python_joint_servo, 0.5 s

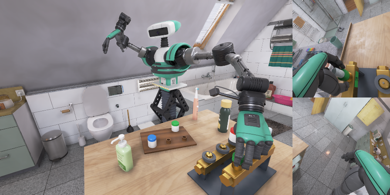R joints 121 18 -78 92 -96 100 -108, 429 32 1396, 0 0 -100, 100 0 0, 96, tips 15 -12 123, 21 106 124, 4 106 125, -13 107 122, -28 104 102. L joints 52 100 -74 57 117 -39 -14, 303 808 1073, 0 0 -100, -81 -58 0, 36, tips 15 -22 125, 24 -72 126, 6 -72 125, -10 -40 63, -21 -38 57. Torso joints 397. Base. Camera 678 972 1393, -41 -85 -34, -89 46 -7
right.servo_j([2.111, 0.311, -1.358, 1.598, -1.678, 1.750, -1.878])
right.gripper.move(0.096)
right.move_thumb(0.015, -0.012, 0.123)
right.move_index(0.021, 0.106, 0.124)
right.move_middle(0.004, 0.106, 0.125)
right.move_ring(-0.013, 0.107, 0.122)
right.move_little(-0.028, 0.104, 0.102)
left.servo_j([0.908, 1.743, -1.287, 0.988, 2.034, -0.680, -0.246])
left.gripper.move(0.036)
left.move_thumb(0.015, -0.022, 0.125)
left.move_index(0.024, -0.072, 0.126)
left.move_middle(0.006, -0.072, 0.125)
left.move_ring(-0.010, -0.040, 0.063)
left.move_little(-0.021, -0.038, 0.057)
torso.move(0.397)
base.move(0.000, 0.000, 0.000)

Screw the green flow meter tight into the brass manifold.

right.servo_j([2.111, 0.311, -1.358, 1.597, -1.678, 1.751, -1.878])
left.servo_j([0.742, 1.712, -1.057, 1.153, 1.228, -0.937, 1.096])
left.move_thumb(0.016, -0.022, 0.125)
left.move_index(0.024, -0.072, 0.125)
left.move_middle(0.007, -0.072, 0.125)
left.move_ring(-0.010, -0.040, 0.066)
left.move_little(-0.021, -0.039, 0.059)
